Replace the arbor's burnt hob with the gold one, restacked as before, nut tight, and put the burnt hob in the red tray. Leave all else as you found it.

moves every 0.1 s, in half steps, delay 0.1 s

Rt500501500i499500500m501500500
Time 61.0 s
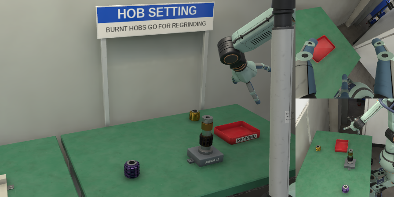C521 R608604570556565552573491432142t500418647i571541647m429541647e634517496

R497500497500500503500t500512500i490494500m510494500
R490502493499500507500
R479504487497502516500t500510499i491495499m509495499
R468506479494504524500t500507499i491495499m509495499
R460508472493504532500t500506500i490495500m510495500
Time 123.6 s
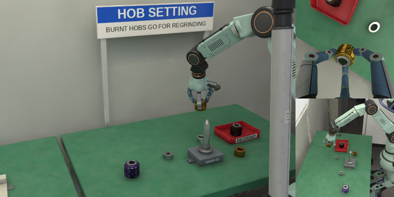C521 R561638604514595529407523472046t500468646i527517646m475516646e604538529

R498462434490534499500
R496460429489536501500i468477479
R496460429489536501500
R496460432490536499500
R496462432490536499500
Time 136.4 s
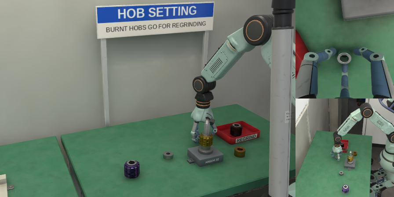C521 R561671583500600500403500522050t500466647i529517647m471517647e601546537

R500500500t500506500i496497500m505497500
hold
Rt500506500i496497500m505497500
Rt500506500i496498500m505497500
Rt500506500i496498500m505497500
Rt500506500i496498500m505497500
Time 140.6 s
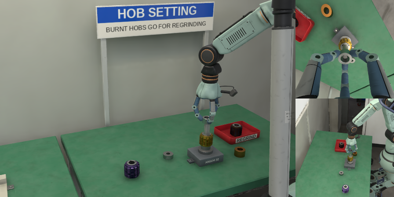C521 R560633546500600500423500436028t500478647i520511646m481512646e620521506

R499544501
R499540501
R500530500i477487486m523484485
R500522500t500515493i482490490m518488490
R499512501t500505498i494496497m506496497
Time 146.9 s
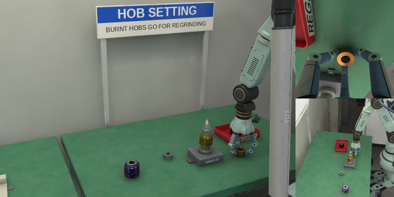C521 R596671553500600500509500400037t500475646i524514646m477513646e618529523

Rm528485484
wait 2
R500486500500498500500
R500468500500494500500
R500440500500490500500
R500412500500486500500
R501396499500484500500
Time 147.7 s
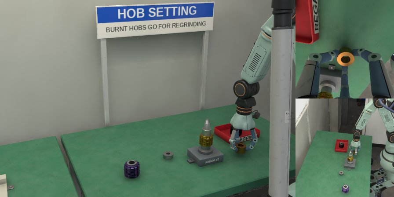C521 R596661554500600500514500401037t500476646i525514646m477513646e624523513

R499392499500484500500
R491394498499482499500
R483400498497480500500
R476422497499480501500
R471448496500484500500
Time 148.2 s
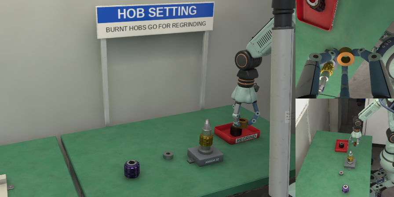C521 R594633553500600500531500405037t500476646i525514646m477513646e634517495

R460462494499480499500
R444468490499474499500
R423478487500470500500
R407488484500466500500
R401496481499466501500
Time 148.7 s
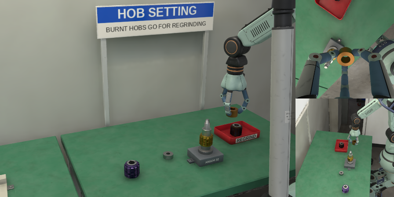C521 R578624550501600500553500415037t500476646i525514646m477513646e631518499

R408502482499470501500
R431504487500478503500
R459502492500488503500
R483500498t500522490i471483483m529485484
hold
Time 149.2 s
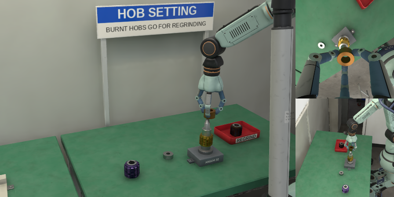C521 R560625546500600500569500427037t500476646i525514646m477513646e624520503

R500500500
hold
hold
R500508500
R497518500
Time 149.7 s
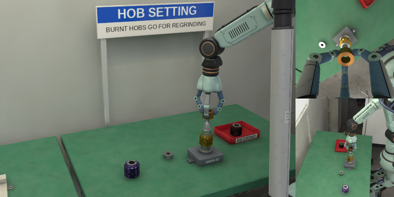C521 R560625546500600500569500428037t500476646i525514646m477513646e623520504

R497526500
R500532500
R500534500
R500534500
R500528500
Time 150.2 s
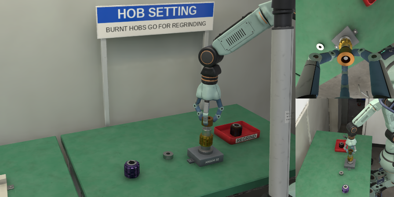C521 R559635546500600500569500428037t500476646i525514646m477513646e619522507

R500522500t500516493i477487488m522489489
Rt500506498i492495497m508496497
R501504499t500499500i501500500m499500500
Rt500497500i503501500m498501500
R500504500t500495500i504502500m496502500
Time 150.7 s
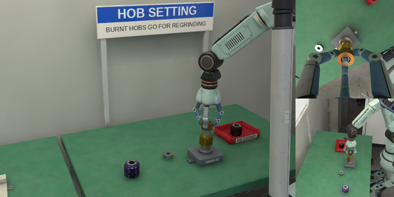C521 R559637546500600500569500428040t500474646i526515646m476514646e618523508

Rt500489500i507504500m492505500
Rt500491500m493504500
Ri502501500m496502500
hold
hold
R500486500t500499500i500500501m499500500
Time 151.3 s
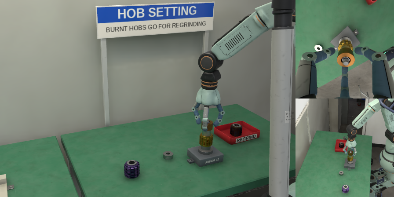C521 R559638546500600500569500428057t500463646i532518646m468518646e618523508

R500470500
R500452500500498500500
R496440499
R477450501
R456472501499498499500i498499499
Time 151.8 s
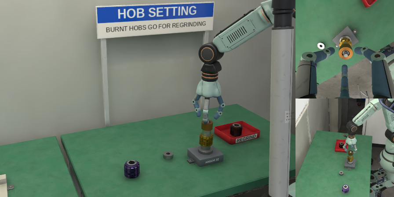C521 R559628546499600500570500428058t500463646i532519647m468518646e622521505

R431492502499496499500t500504499i493496498m505497499
R409504502500494500500t500499500i499499499m500501500
R401516503500494500500t500505500i494497499m507497499
R401528503500492500500t500499501i503502501m499501501
R414548503501492501500
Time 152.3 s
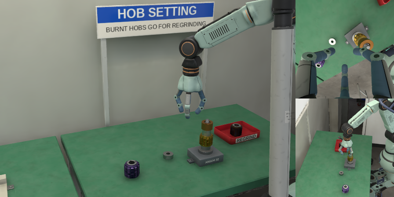C521 R539626547501600500572499431053t500464646i529516646m470517646e609526510

R428570503500492503500
R455586502500494503500
R477596501501496501500
R492598500501496501500
R500586500500496503500
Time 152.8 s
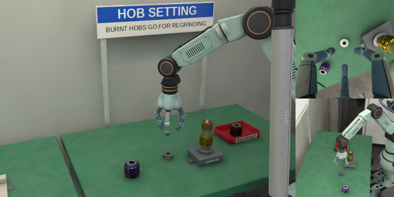C521 R523645547501600500577499436056t500464647i531518647m469518647e591538517

R503564500
R501540501500498500500
R500518500
hold
hold
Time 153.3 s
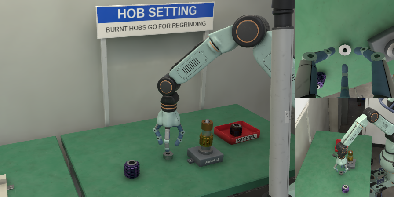C521 R522661547500600500578499438056t500464647i531518647m469518647e585544520

hold
R501512501
R501526501
R500536500
R501542499
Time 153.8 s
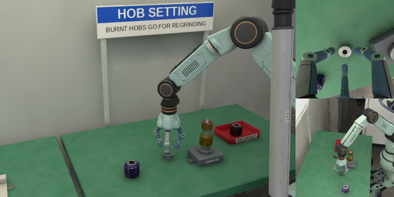C521 R523664547500600500578500438056t500464647i531518647m469518647e584545520

R500538500
R500528500
R500514500
hold
hold
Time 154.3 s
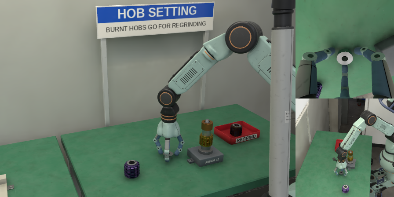C521 R523672547500600500578500438056t500464647i531518647m469518647e581549522

Rt500505500i495497500m504497500
hold
Rt500505500m504497500
Rt500505500i495497500m505498500
Rt500505500i496497500m505498500
Rt500505500i495497500m505498500
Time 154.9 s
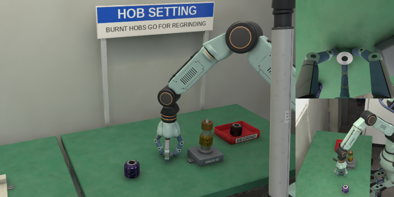C521 R523672547500600500578500438042t500471647i525514647m474515647e581549522

Rt500505500i495497500m504497500
Rt500504499i494497498m506496498
Rt500514494i482490491m518489491
Rt500523488i471483481m529483482
Rt500526486i468482478m532482478
Ri469482479m532482479
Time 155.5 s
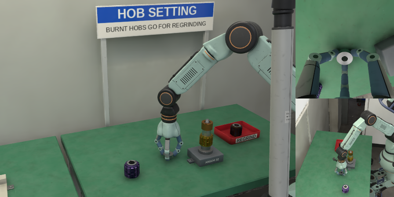C521 R523672547500600500578500438034t500475646i522513646m478513646e581549522

R500500500
Rt500524488
hold
hold
R500484500
R500466500500502500500
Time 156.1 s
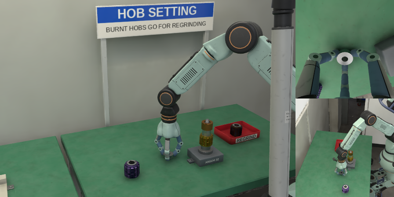C521 R523672547500600500578500438034t500476646i521513646m478513646e581549522

R500438500
R500416500500504500500
R500398500500504500500
R503392500500504500500
R508390500500506500500
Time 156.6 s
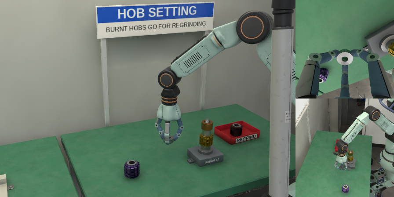C521 R523651547500600500576500435034t500476646i521513646m478513646e588541518

R520396499500506500500
R547412499500506500500
R572428497499506499500
R592454496499506499500
R602482497500506500500
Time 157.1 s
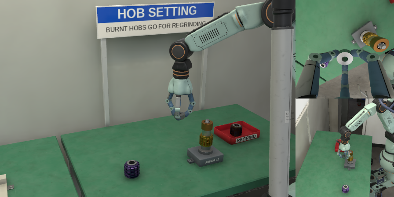C521 R535627547499600500573500431034t500476646i521513646m478513646e604529511

R603496499500506500500
R593502498500504497500
R569504498500502497500
R541502499
R518502500
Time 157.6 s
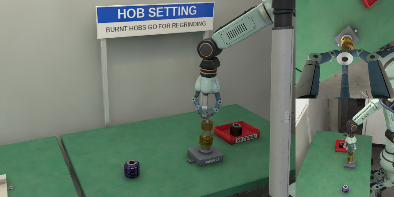C521 R559626546499600500570501428034t500476646i521513646m478513646e623520504

hold
hold
R499498499
hold
R500498500500502500500
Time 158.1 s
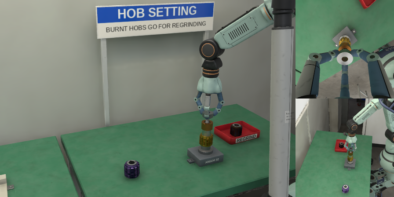C521 R560626546500600500570500428034t500476646i521513646m478513646e623520504

R500504500
R500512500
R501518501
R501518501
R500512500
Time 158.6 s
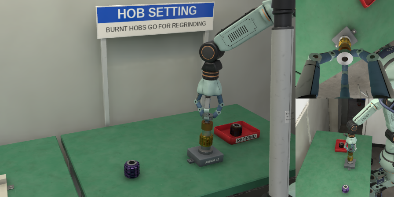C521 R560629546500600500569500428034t500476646i521513646m478513646e622521505

R500504500
hold
hold
R500504500500522500500
R500504500500550500500
R500504500500578500500
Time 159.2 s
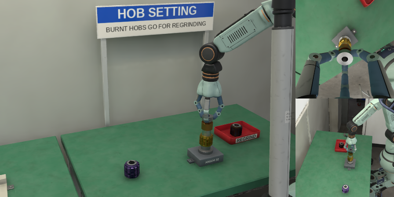C521 R560630546500600500564500423034t500476646i522513646m478513646e621521505

R500504500500600500500
R500504500500608500500
R500504500500610500500
R500502500500612500500
R500502500500612500500
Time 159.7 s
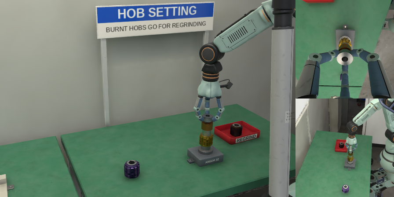C521 R560630546500600500481500402034t500476646i522512646m478513646e621521505

R499504501500612500500
R499504501500610500500
R499502501499610501500
R499502501499610501500
R499502501500612500500
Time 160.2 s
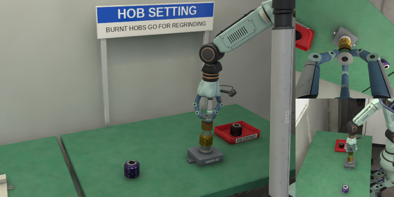C521 R560630546500600500406500467034t500476646i522512646m479513646e621521505

R499502501500612500500
R499502501500610500500
R499502501500612500500
R499502501500612500500
R499502501500610500500
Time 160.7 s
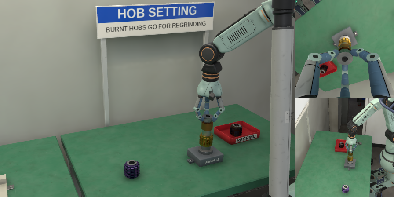C521 R560630546500600500424500565034t500475646i522512646m479513646e621521505

R499502501500610500500
R499502501500612500500
R499502501500612500500
R499502501500612500500
R499502501501610501500
